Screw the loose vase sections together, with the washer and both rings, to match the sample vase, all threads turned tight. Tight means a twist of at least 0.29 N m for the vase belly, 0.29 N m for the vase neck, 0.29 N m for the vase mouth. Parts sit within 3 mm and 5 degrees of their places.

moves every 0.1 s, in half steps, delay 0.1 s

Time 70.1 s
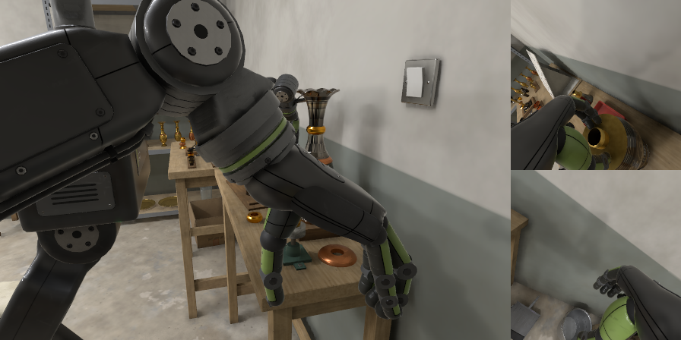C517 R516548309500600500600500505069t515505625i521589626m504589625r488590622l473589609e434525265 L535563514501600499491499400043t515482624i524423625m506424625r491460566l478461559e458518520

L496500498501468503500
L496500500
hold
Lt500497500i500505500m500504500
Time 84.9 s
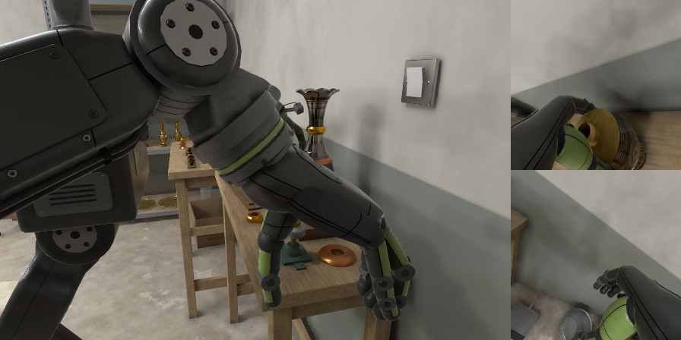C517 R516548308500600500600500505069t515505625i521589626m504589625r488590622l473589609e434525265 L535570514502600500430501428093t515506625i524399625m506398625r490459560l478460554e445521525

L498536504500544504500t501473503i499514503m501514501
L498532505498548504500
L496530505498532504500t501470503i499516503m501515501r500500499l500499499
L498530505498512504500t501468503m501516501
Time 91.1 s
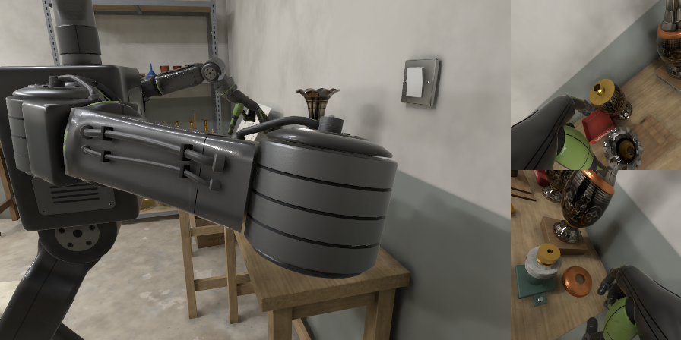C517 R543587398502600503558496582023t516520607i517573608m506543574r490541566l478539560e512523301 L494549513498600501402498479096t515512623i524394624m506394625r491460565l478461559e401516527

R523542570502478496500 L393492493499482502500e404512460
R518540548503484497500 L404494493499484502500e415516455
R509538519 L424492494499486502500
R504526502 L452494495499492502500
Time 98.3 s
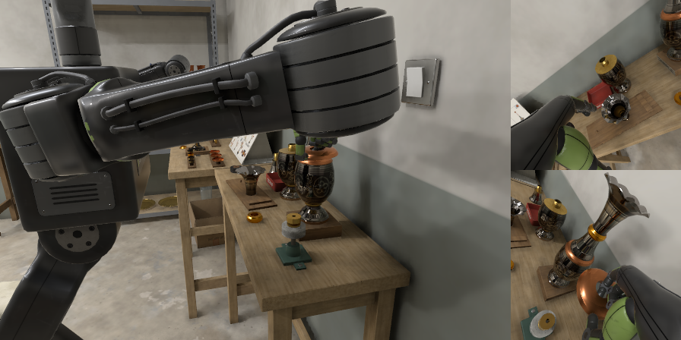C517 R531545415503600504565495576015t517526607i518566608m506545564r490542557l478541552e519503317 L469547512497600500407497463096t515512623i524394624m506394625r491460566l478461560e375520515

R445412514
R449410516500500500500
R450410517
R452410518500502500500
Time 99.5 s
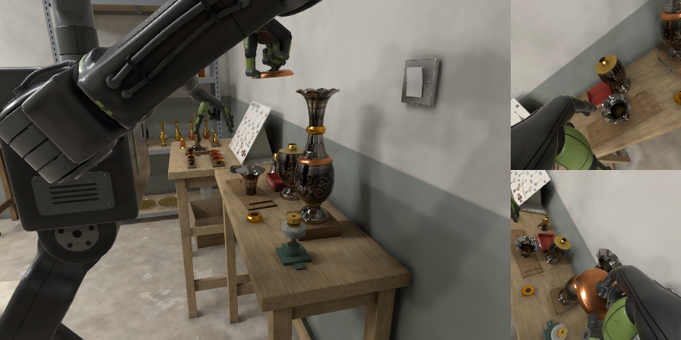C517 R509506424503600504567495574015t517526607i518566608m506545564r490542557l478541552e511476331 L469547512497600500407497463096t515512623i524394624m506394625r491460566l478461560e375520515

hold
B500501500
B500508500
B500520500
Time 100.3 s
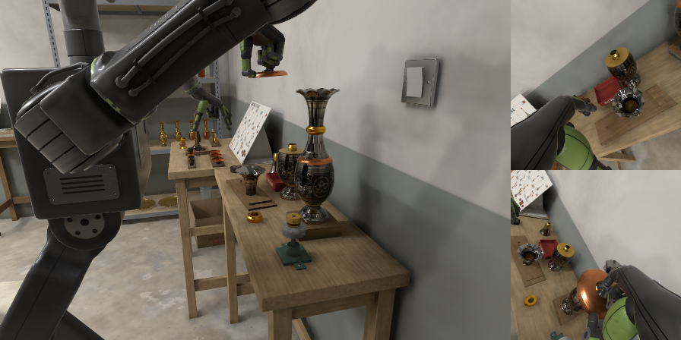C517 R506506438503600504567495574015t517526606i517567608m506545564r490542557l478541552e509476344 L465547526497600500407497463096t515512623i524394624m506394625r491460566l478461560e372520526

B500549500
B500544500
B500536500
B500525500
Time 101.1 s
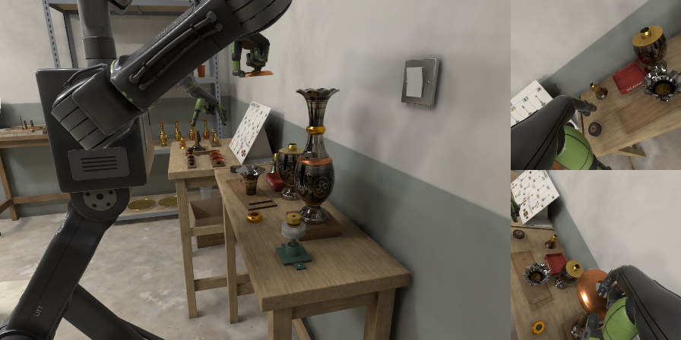C517 R500506463504600504567495574015t517526606i517567608m506545564r490542557l478541552e502476369 L460547551497600500407497463096t515512623i524394624m506394625r491460566l478461560e366519554

hold
hold
hold
hold
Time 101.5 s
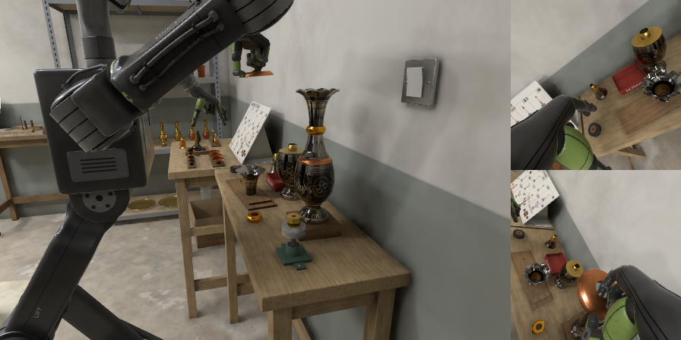C517 R500506463503600504567495574015t517526606i517567608m506545564r490542557l478541552e503476370 L460547551497600500407497463096t515512623i524394624m506394625r491460566l478461560e366520553

hold
hold
R501502498
R512520512500504500500
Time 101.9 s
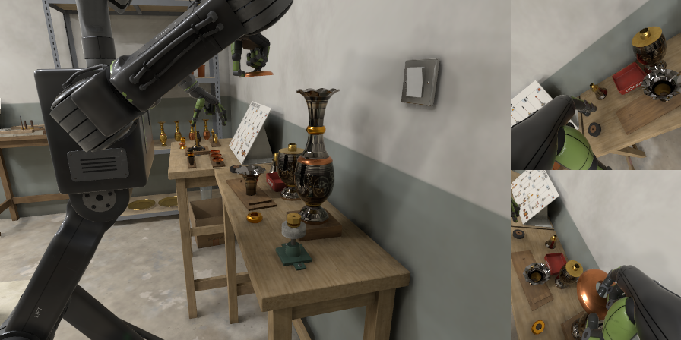C517 R500506463504600504567495574015t517526606i517567608m506545564r490542557l478541552e503476370 L460547551497600500407497463096t515512623i524394624m506394625r491460566l478461560e366520554

R527540528500506500500
R539560540500510500500
R547572546500512500500
R551578547501512498500
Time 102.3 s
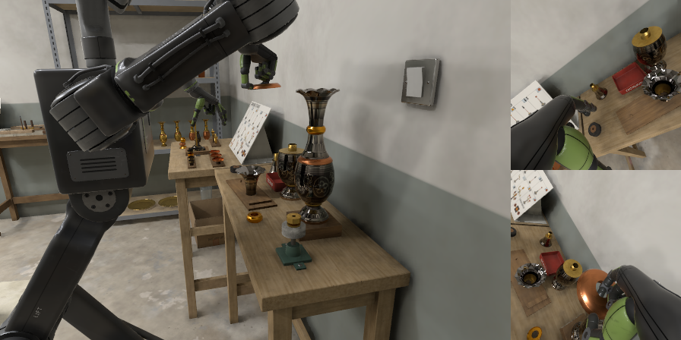C517 R506516470503600503571495570015t517526606i517567608m506545564r490542557l478541552e505479375 L459547551497600500407497463096t515512623i524394624m506394625r491460566l478461560e366520554

R551578547503512499500
R551576547503514499500
R551576547501514498500
R549576547501512498500
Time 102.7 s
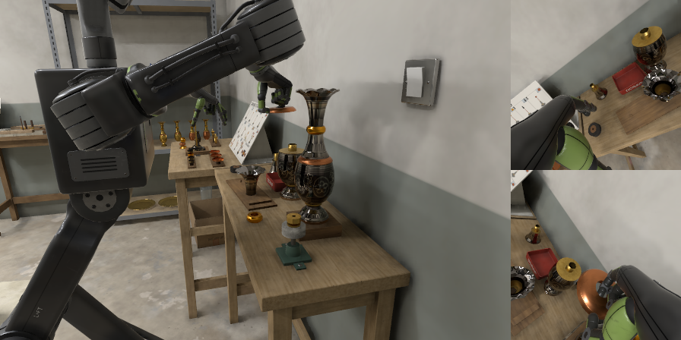C517 R518533481504600503577495563015t517526606i517567608m506545564r490542557l478541552e509487385 L460547551497600500407497463096t515512623i524394624m506394625r491460566l478461560e366520554

R549576547503512499500
R547574546503512499500
R541570541501510498500
R528556526501508498500
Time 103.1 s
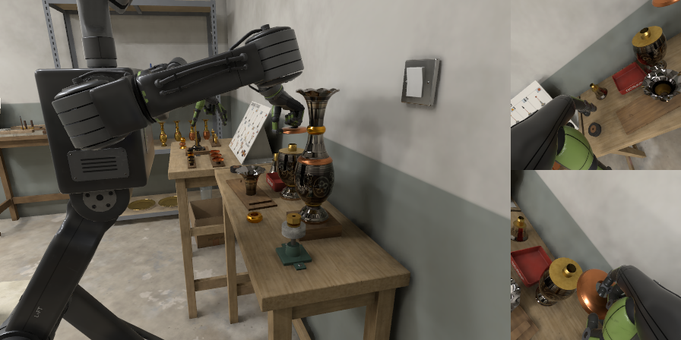C517 R529550491504600503582495557015t517526606i517567608m506545564r490542557l478541552e511496397 L460547551497600500407497463096t515512623i524394624m506394625r491460566l478461560e366520554

R513540510
R504520500
hold
hold
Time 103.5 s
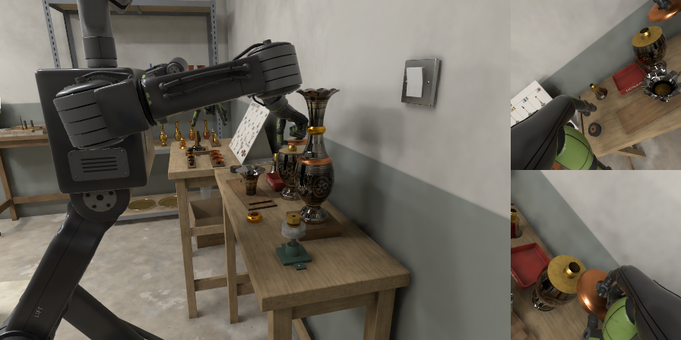C517 R532558494504600503584495554015t517526606i517567608m506545564r490542557l478541552e511502402 L460547551497600500407497463096t515512623i524394624m506394625r491460566l478461560e366520554

Rt499502498i501495499
R497498503
R493498525
R490498550e488530554
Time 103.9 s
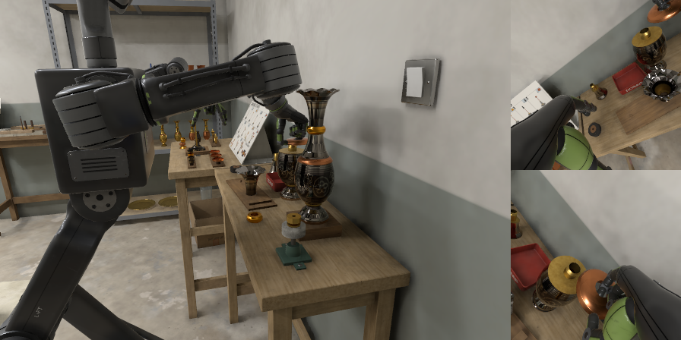C517 R531558495505600503584495554015t517526606i517567608m506545564r490542557l478541552e511502402 L460547551497600500407497463096t515512623i524394624m506394625r491460566l478461560e366520554

R487500567e484550569
R487506567e477542569
R490510546
R493514521
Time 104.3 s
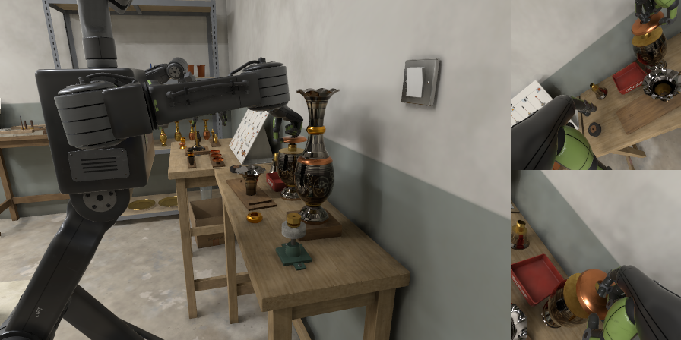C517 R529559509504600502584495555015t517526606i518567609m506545564r490542557l478541552e508509415 L460547551497600500407497463096t515512623i524394624m506394625r491460566l478461560e366520554

R497510503
hold
hold
R499498497
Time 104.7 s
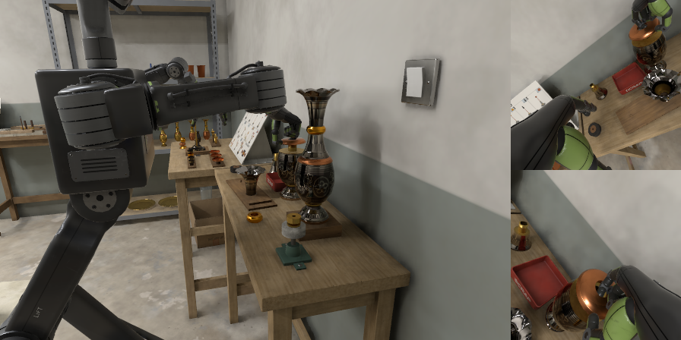C517 R529561510505600503584495554015t517526606i518567609m506545564r490542557l478541552e507511418 L460547551497600500407497463096t515512623i524394624m506394625r491460566l478461560e366520554

hold
R499498497
R500500496
R500502496
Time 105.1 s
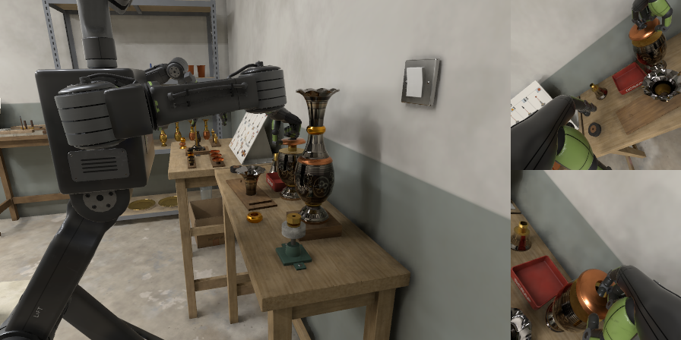C517 R529561510505600503584495554015t517526606i518567609m506545564r490542557l478541552e507511418 L460547551497600500407497463096t515512623i524394624m506394625r491460566l478461560e366520554

R499504497
R499504497
R497504497
hold
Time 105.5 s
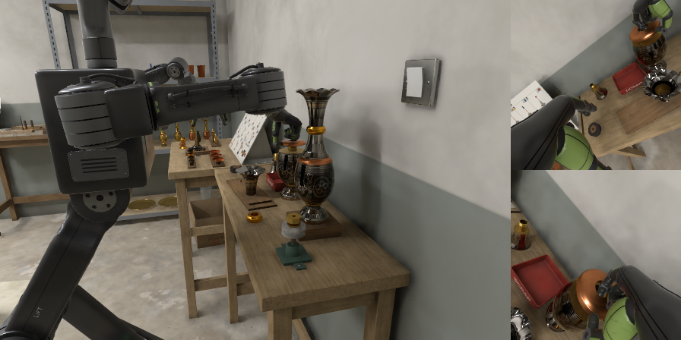C517 R529562510505600503584495554015t517526606i518567609m506545564r490542557l478541552e507512418 L460547551497600500407497463096t515512623i524394624m506394625r491460566l478461560e366520554

hold
R499500497
hold
Rt500502499i500496499
Rt500501500i500499500
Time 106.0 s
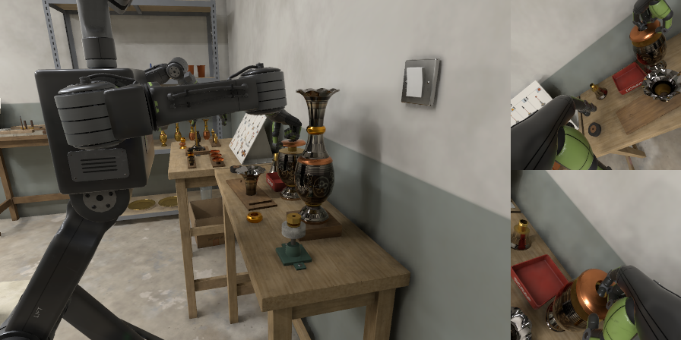C517 R529563510505600503584495554015t517526606i518566608m506545564r490542557l478541552e507512417 L460547551497600500407497463096t515512623i524394624m506394625r491460566l478461560e366520554

Rt500499500i500501500
Rt500496500i500504500
Rt499494500i499506501
Rt500493500i499508500m500499504r500499504l500499502
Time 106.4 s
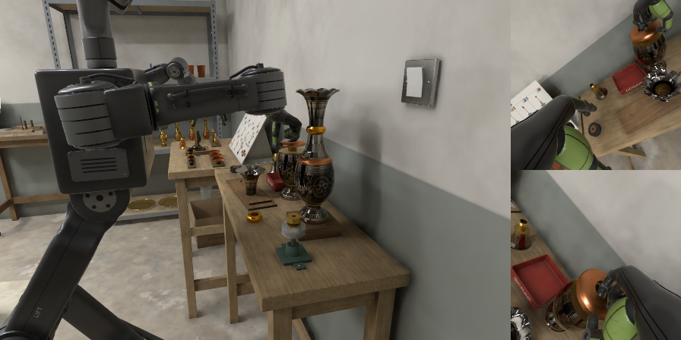C517 R529563510505600503584495554016t517525607i518567608m506545564r490542557l478541552e507512417 L460547551497600500407497463096t515512623i524394624m506394625r491460566l478461560e366520554

Rt500497499i499508500m500500506l501497503
Ri499504500m500500506l500499503
Rt500502500i499500500m500500506r500500502
Rt500501500i500498500r500500502l500500502
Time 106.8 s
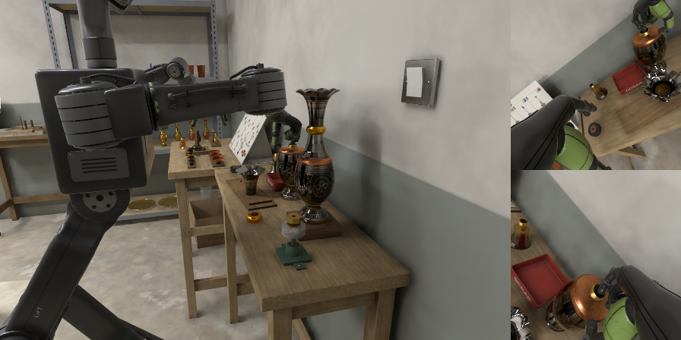C517 R529563510505600503584495554026t517519606i516576608m506544570r490541561l479539555e507512417 L460547551497600500407497463096t515512623i524394624m506394625r491460566l478461560e366520554

hold
Rm500500501r500500502
Rm500500501r500500502l500500502
Rt500498500i500502500 L503500499t500495501i500505501m500507500
R499494497r500500502 L524508509500502500500t500488501i500512501m500513500
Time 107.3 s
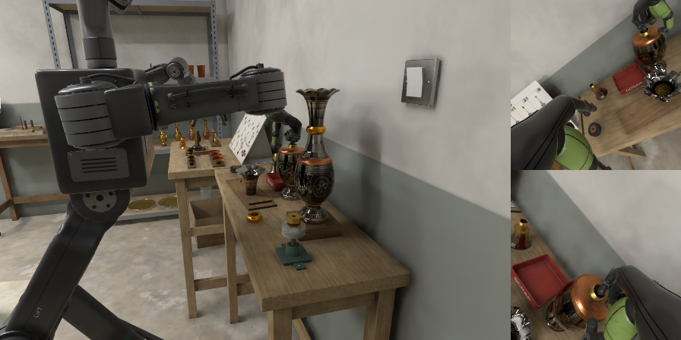C517 R529563510505600503584495554024t516520606i516574608m506544574r490541564l478539557e507512417 L460547551497600500407497463096t515512623i524394624m506394625r491460566l478461560e366520554

R499492497l501500501 L551520523500504500500i500513500m500513500
R499490497r500499501l501500501 L573530533501504498500t499487500i500511499m500513500
R499484497 L587536540501506498500t499494500i500501500m500502500
R497470497 L593538542501506498500t500488501i499505501m500507500r500500499l501500499
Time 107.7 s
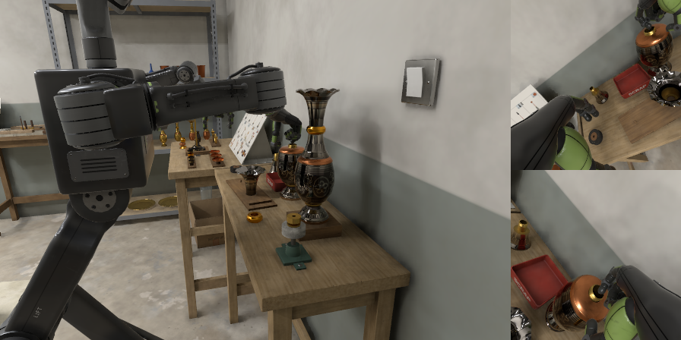C517 R529562510505600503584495554027t517518606i516576608m506544574r490541565l479539559e507511417 L470551556497600500406497465076t515500624i524409625m506408625r491460566l478461560e374518559

R493456490500498500500 L593538542501506498500t500495500i500505500r499500500l501500500
R480452467500492500500 L593536542502506496500t501488500i499508500m500506500r500500499l500500499
R466456440500484500500 L594536541502506496500t501477497i499512499m500510499r500500497l500500498
R453462419499478502500 L594536541502506496500t500502500i501500500m500500501r500500501l500500501
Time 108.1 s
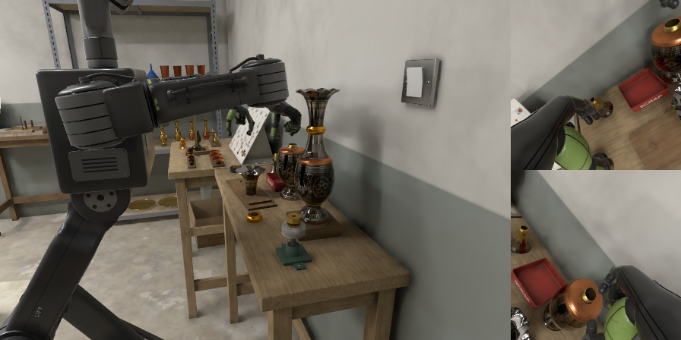C517 R528554508505600503582495557027t517518606i516576608m506544574r490540566l479539559e508507414 L490560565498600499405497470060t515490625i524415625m506414625r490460565l479461559e392517566

R445466409499474502500 L593536542502506496500i501497500l500500501
R443468404499472502500 L593536542502506496500m500495501r500500502e591508508
R446468403499472502500 L592536544502506496500i500498500e592506500
R453468401498474504500 L585538541502504496500
